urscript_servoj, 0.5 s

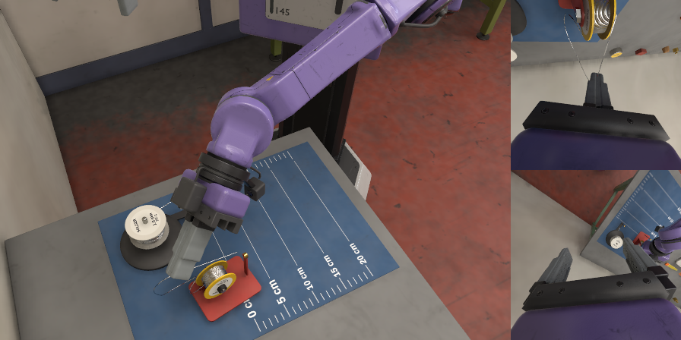R joints 143 -1 14 29 57 -154 74, 553 -197 355, 0 0 -100, 0 100 0, 94. L joints 122 -6 36 54 -65 -33 37, 776 -2 130, 82 -14 -56, 41 83 39, 0. Torso joints 615. Camera 983 177 675, -57 -20 -79, -33 94 -1
servoj([2.5039, -0.0169, 0.2460, 0.4987, 0.9969, -2.6950, 1.2902]) # right
rq_move(0) # right
servoj([2.1374, -0.1050, 0.6277, 0.9483, -1.1355, -0.5724, 0.6374]) # left
rq_move(255) # left
set_torso([0.615])

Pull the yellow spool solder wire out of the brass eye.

servoj([2.5038, -0.0166, 0.2463, 0.4990, 0.9981, -2.6966, 1.2917]) # right
servoj([2.1280, -0.1130, 0.5960, 0.9574, -1.1655, -0.5344, 0.6675]) # left
